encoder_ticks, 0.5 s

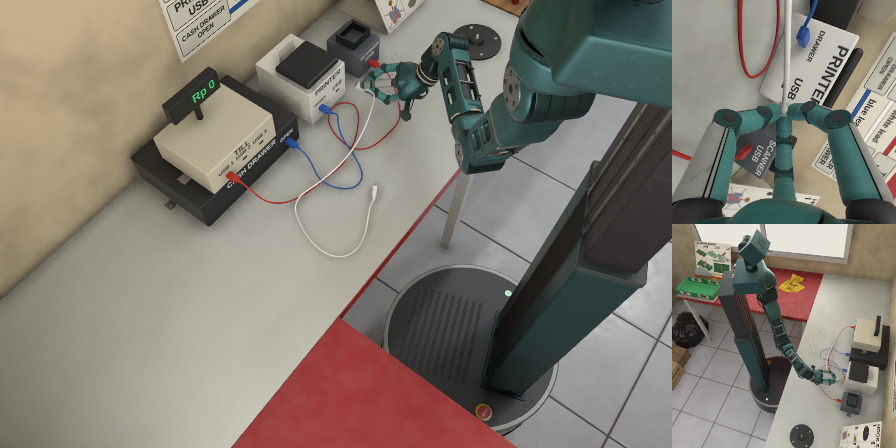R joints 63 16 87 27 -96 -51, 444 -337 877, 92 -1 -40, 39 -19 90, 3, tips 0 -12 151, 11 6 151, -5 3 150. Torso joints 689. Base. Camera 163 625 1918, 19 -46 -87, -95 -32 -3
2761,2232,3041,2357,956,1473,3,0,-12,151,11,6,151,-5,3,150,689,0,0,2048

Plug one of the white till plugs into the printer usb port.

2825,2327,2743,2549,959,1389,1,1,0,144,-3,-7,141,-2,0,148,689,0,0,2048
